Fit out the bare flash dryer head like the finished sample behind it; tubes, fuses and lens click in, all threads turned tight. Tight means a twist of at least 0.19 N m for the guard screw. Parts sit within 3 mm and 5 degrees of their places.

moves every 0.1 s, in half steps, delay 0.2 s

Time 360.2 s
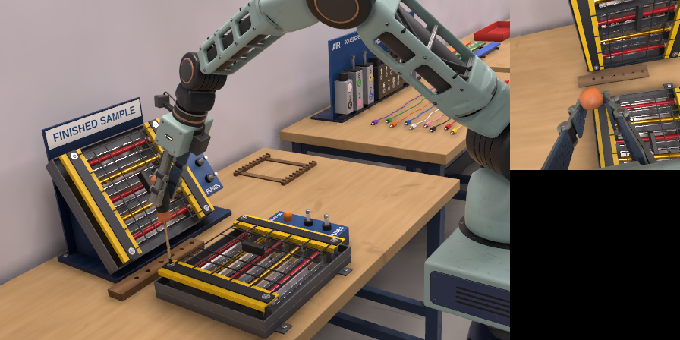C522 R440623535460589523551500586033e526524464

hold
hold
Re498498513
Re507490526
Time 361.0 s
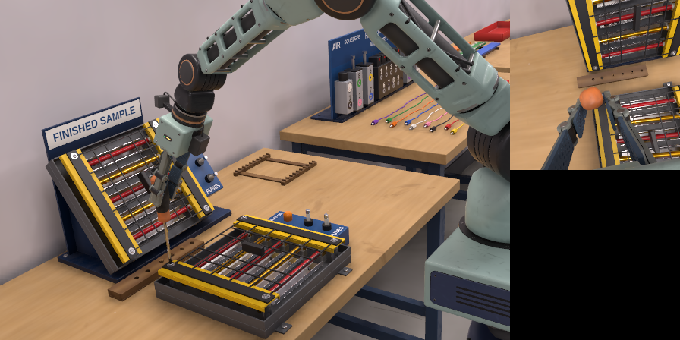C522 R440624536460589523552501586033e529521470

R510468494497504499500
R519452486501506506500
R547450469507514512500
R570450450512520519500
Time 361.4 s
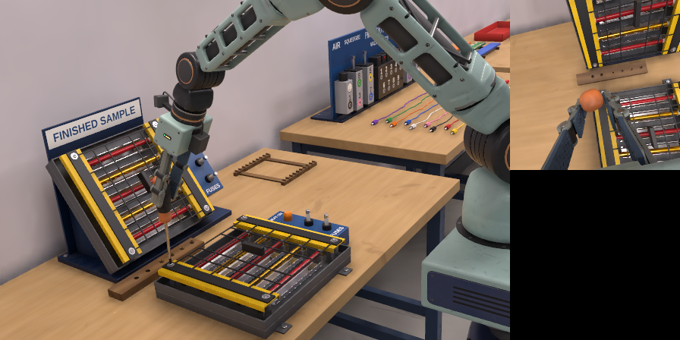C522 R443624534462590522552501585033e532519469

R587456439513526520500
R586504438510528513500e568478416
R576512441505532504500e557496406
R582502438502534499500e549512397
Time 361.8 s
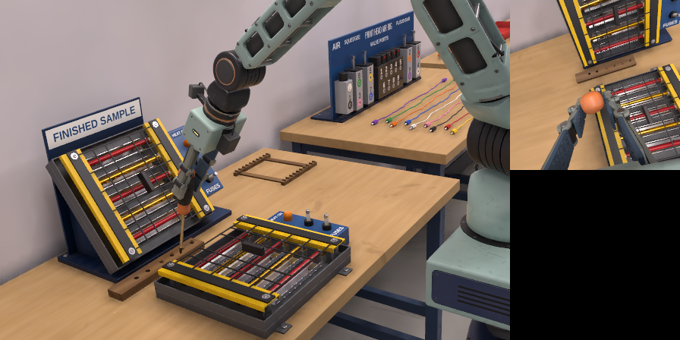C522 R459617522456582537566502575033e548509455

R587498435496532493500e552516402
R587498435491528489500
R582500438486522490500
R582504438485516488500
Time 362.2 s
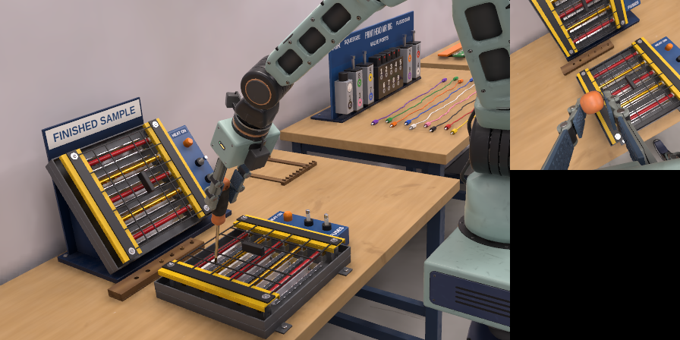C522 R476617508467584543581502558033e560511436

R567512449488512491500
R542518469491506494500
R518518487
R507508496
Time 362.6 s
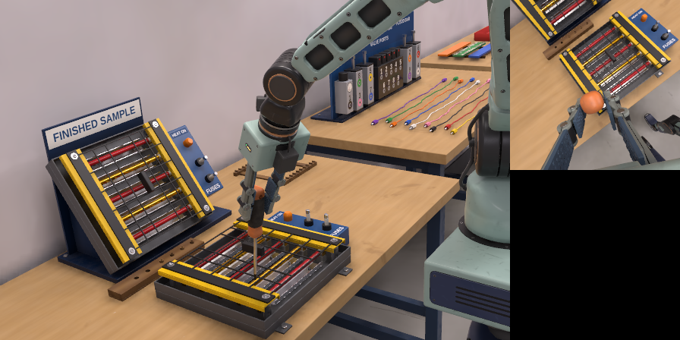C522 R489619498475589538586502551033e570510432

hold
R502500499
hold
Re501492513
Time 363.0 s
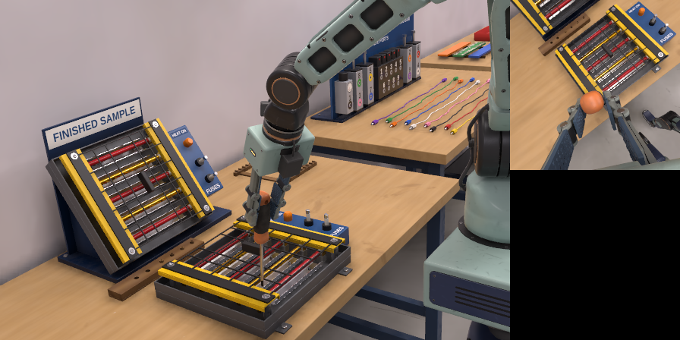C522 R490620498476590537586502551033e570510432

Re507482534
Re509476549
Re509476553
Re506478552
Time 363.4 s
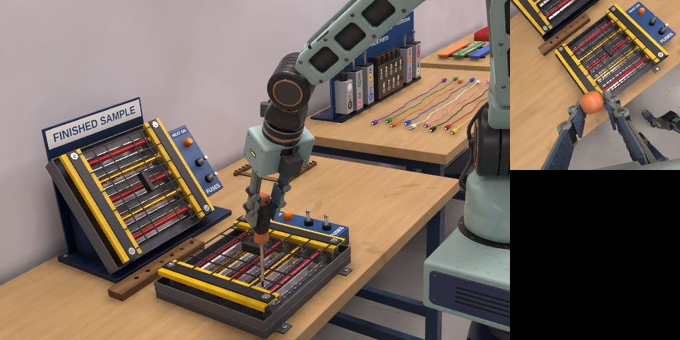C522 R490620498476590537586502551033e571507438

R500498500e506480555
Re505482553
Re505484553
Re504488552
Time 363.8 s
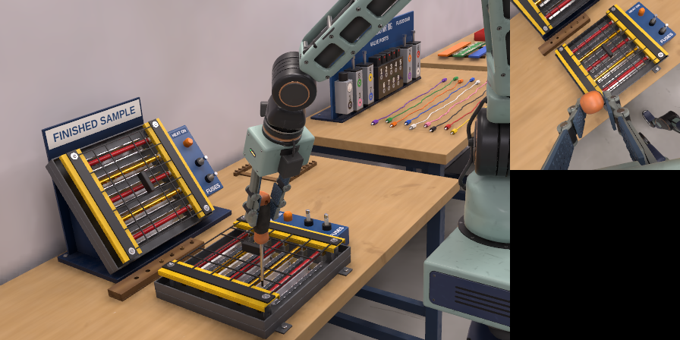C522 R490620498476590537586502551033e572503449

Re503490547
R500498500e502492546
R500498500e502494541
R497498499e502496534
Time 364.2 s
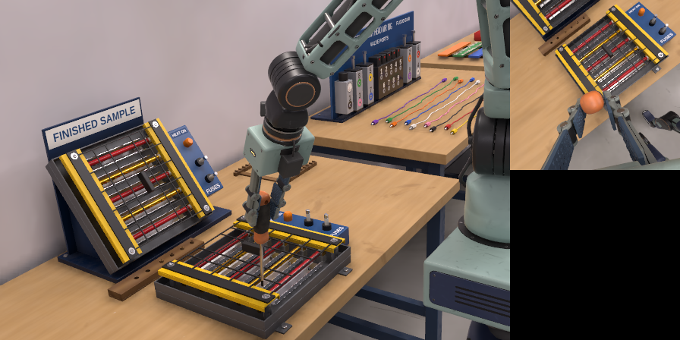C522 R490620498477590537586501551033e573500460

R498498501501500502500e502498529
R500498500e501498525
Re501498521
Re500498519
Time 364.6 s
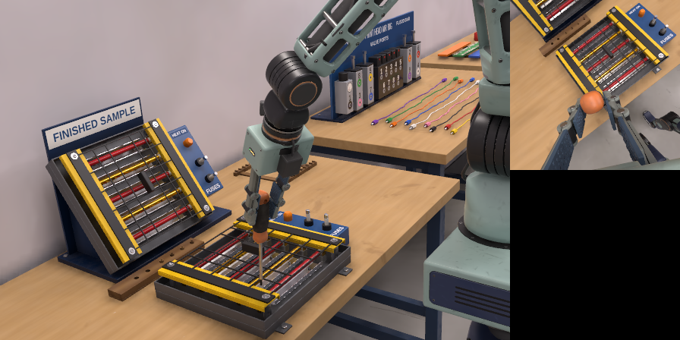C522 R490620498476590538586502551033e574499466

hold
R500498500e500500512
Re502500511
hold
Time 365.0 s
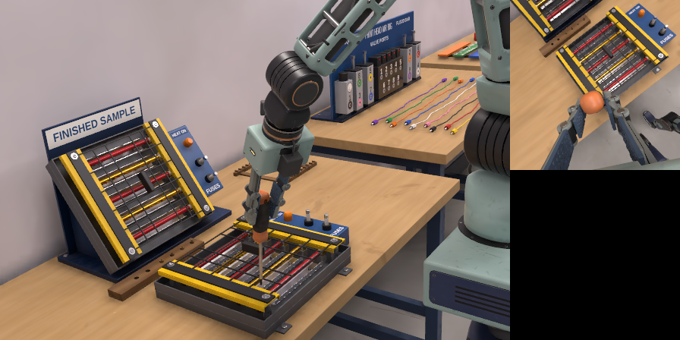C522 R490620497476590537586502551033e574499469

R500500500
hold
hold
R495488496497500499500
R490480492493500497500
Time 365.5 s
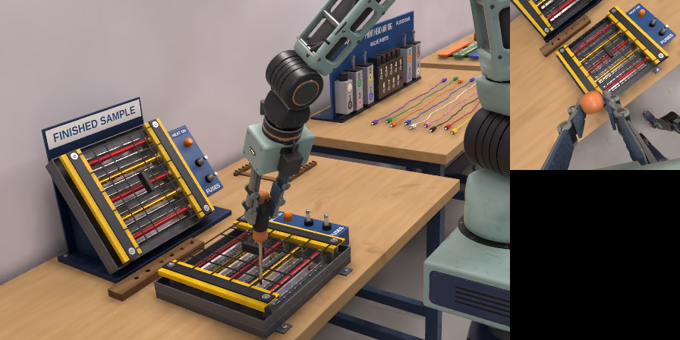C522 R490620498476590537586502551033e574499470

R494480499488500491500
R500488507485500491500
R504504507489500493500
R504518502493500497500
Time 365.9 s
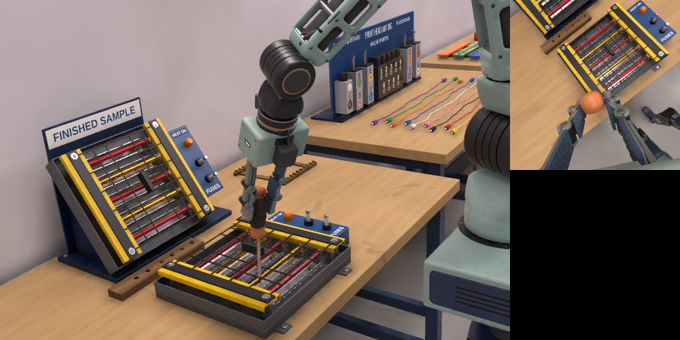C522 R489616497480593531586502551033e574499471

R502516499
hold
hold
hold
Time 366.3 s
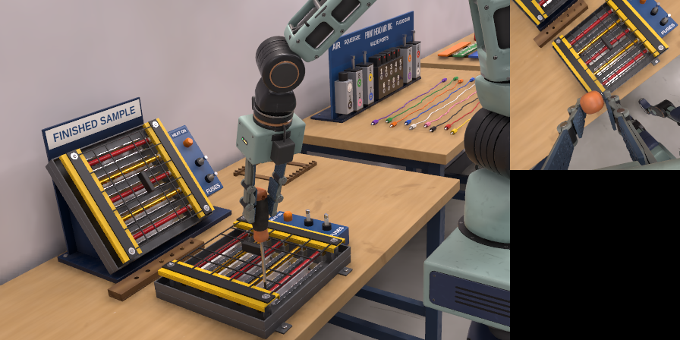C522 R490619498482595527586502550033e572499471

R500512500
R500524500
R500524500
R500516500501502502500
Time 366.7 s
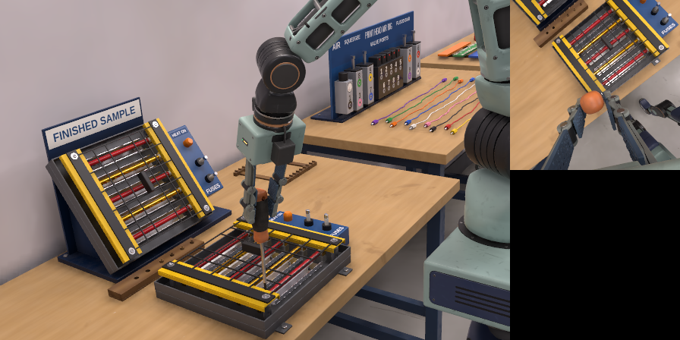C522 R490621498482595527586502550033e571500470

R500510500500516500500
R497510499500530500500
R497510499499538498500
R497510499500540500500
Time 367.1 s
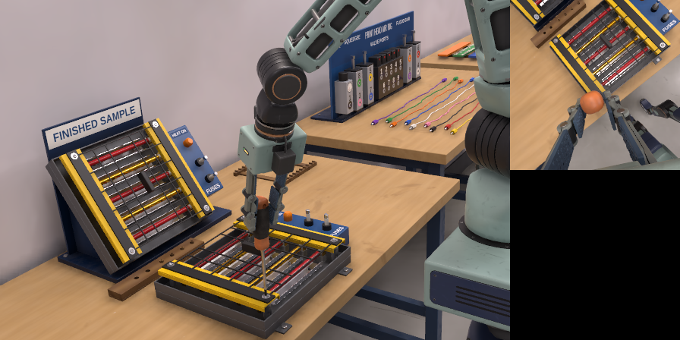C522 R490623498484594529590502544033e567501469

R497512499498540501500
R498512501498540501500
R497512499500540500500
R497512499500540500500
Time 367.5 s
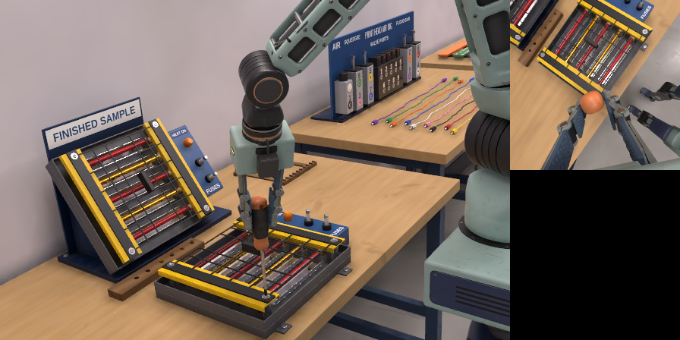C522 R489623497493594532599502516033e562502466

R497512499500540500500
R498514501498540501500
R498514501498540501500
R498514501498538501500
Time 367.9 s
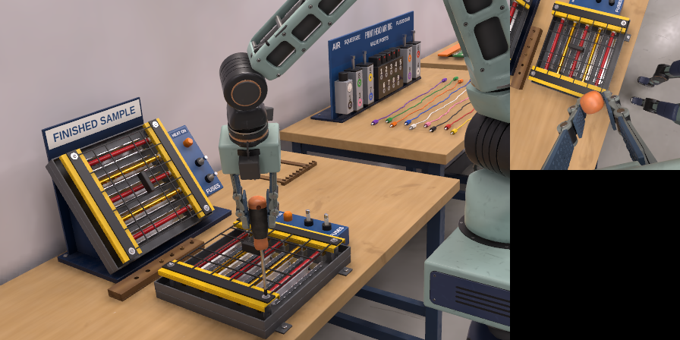C522 R488623497503594533599502487033e556505463

R500514500500522500500
hold
R502514499498502501500
hold
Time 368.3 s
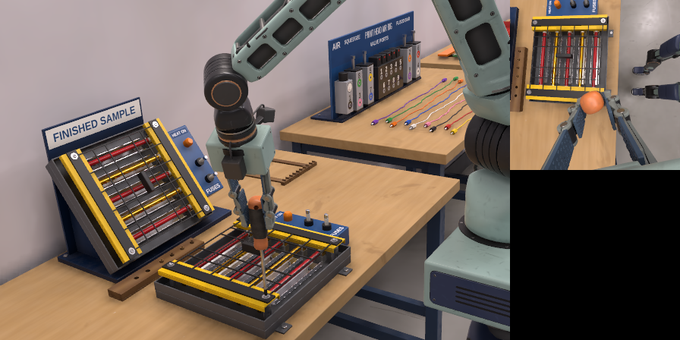C522 R488623497509594532594502466033e552506461

hold
R498514501498516501500
R498514501498532501500
R497514502499538498500
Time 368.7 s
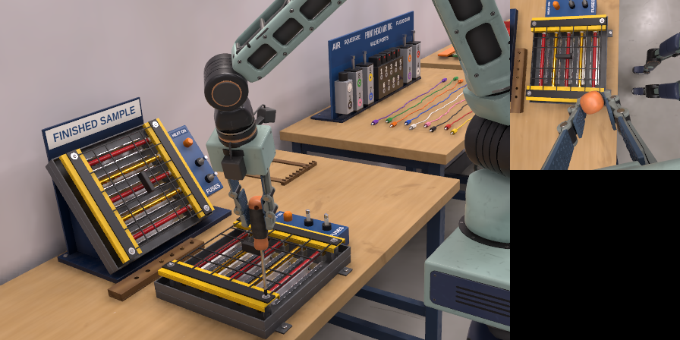C522 R488623497509594532593503465033e552507461

R498514501500540500500
R498514501500540500500
R498514501498540501500
R498516501498540501500
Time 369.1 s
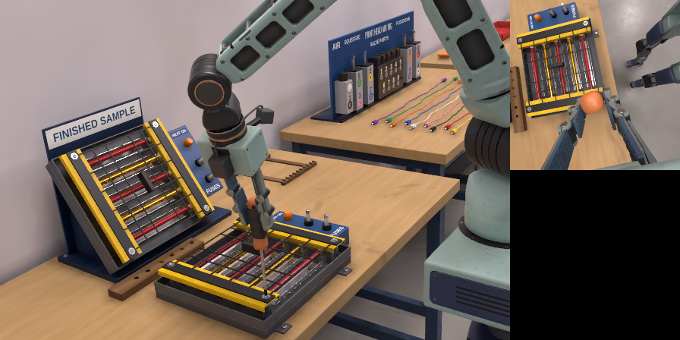C522 R487623498518594528580502440033e546510460

R500516500500536500500
R500516500500524500500
hold
hold
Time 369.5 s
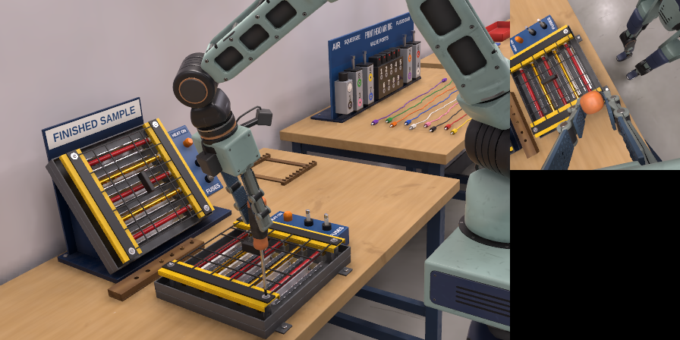C522 R487623498525594522561502420033e541513460

R500514500498516501500
R498514501498532501500
R498514501498538501500
R498512501500540500500
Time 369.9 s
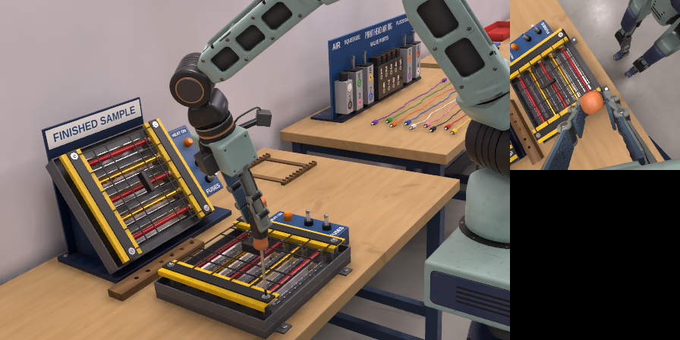C522 R487623498527594519552503415033e540514460

R500512500500540500500
R500512500498538501500
R500512500498526501500
hold
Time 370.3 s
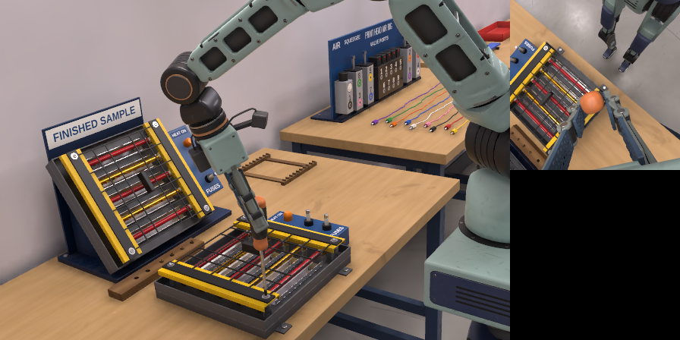C522 R486623499531594511527503404033e536516461

hold
R502492499
R503474501498500501500
R512456512498494501500
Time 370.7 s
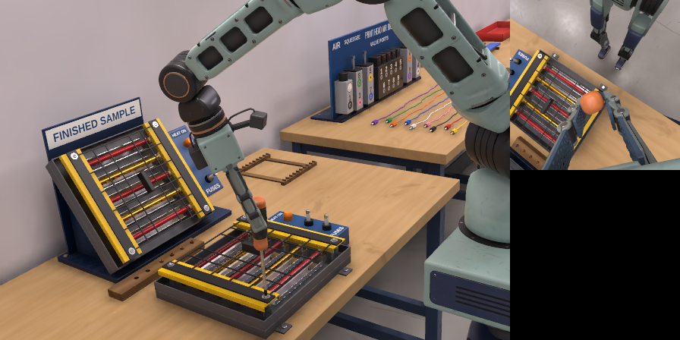C522 R486623499532594509520503402033e536516461

R526450526500486500500
R541474548502476499500
R553490564501466497500
R561496573499462498500
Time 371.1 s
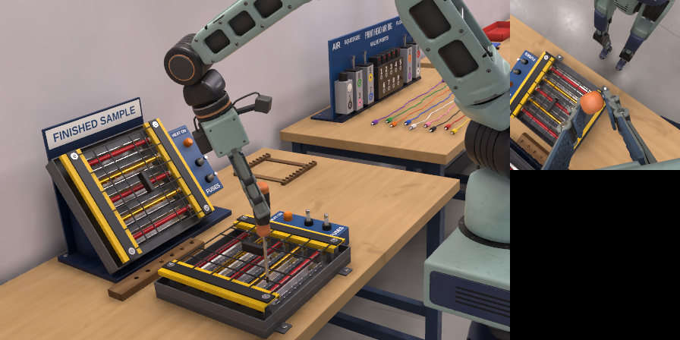C522 R490615503530595511527503404033e543511463

R561498575500462500500
R558500575502462499500
R557500573500460500500
R552502569500462500500
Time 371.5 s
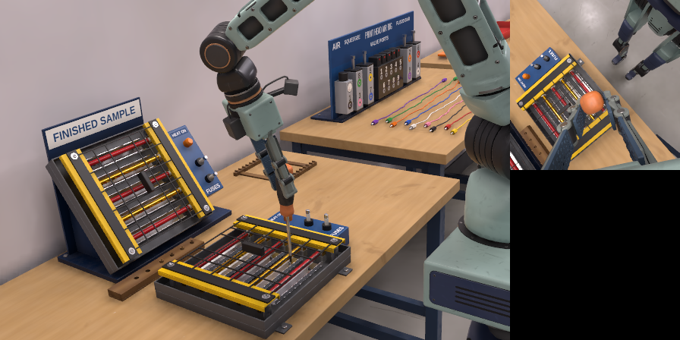C522 R504615521526595520556502417033e554505469

R547504565500462500500
R536504555500462500500
R531502547500462500500
R527502540501462502500
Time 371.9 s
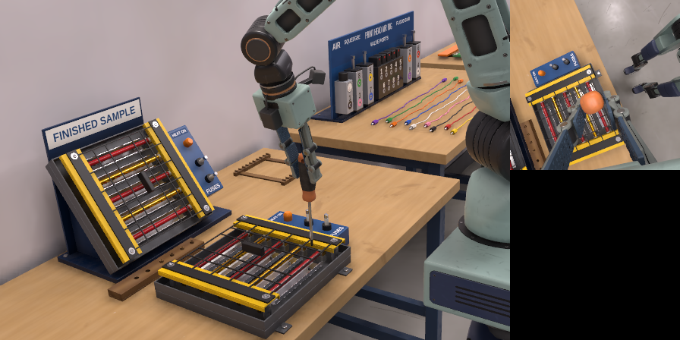C522 R514615534520595525575502434033e563502474

R525502534501462502500
R526502531500462500500
R525502529502462499500
R525502529502462499500
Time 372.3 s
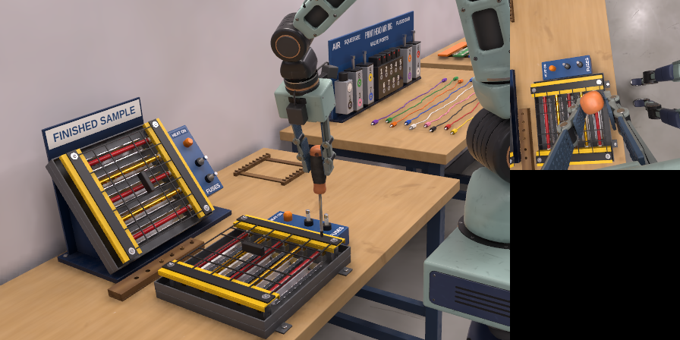C522 R520616542511595530591503459033e571500477

R525504525502464499500
R518510517500474500500
R512514512500484500500
R504510507502492499500
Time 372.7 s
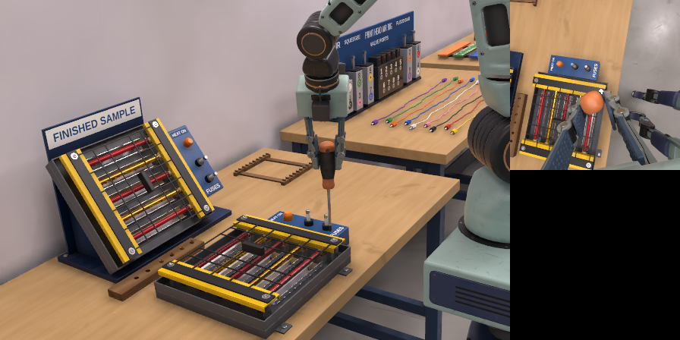C522 R525617548503595532599502485033e578499479

hold
hold
hold
R500512500
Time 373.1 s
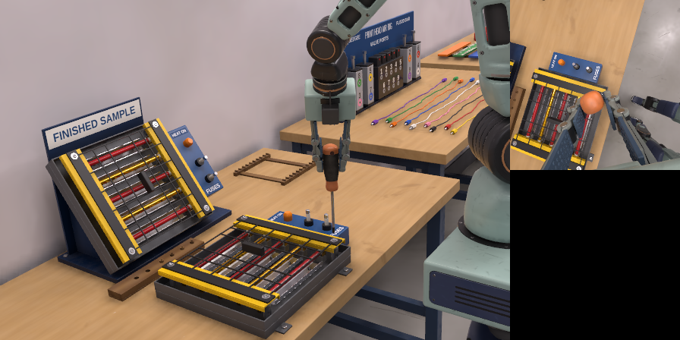C522 R526619549501594533600502490033e577499479

R501524502
R499524503
R498518501498504501500
R499510498498516501500
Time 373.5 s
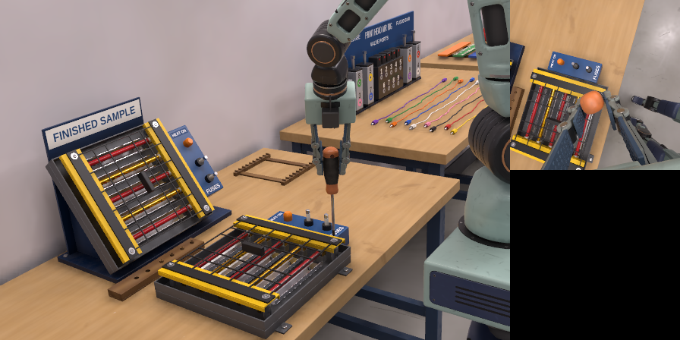C522 R526622549501594533599502490033e574499479

R497510499500530500500
R497510499500538500500e457510491
R497510499498540501500
R497510499498538501500
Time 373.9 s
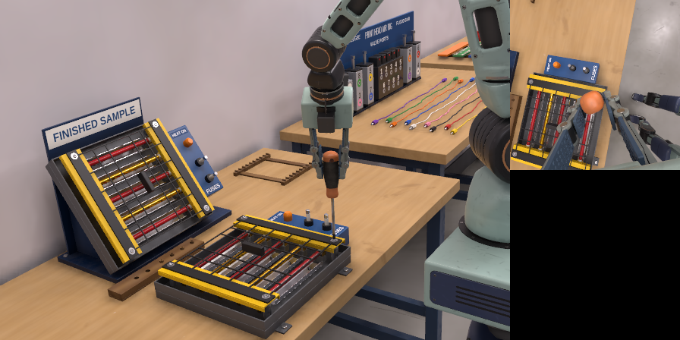C522 R526623549507594532597502475033e567500478

R497512499498540501500
R498512501500540500500
R498512501500540500500
R498512501498540501500
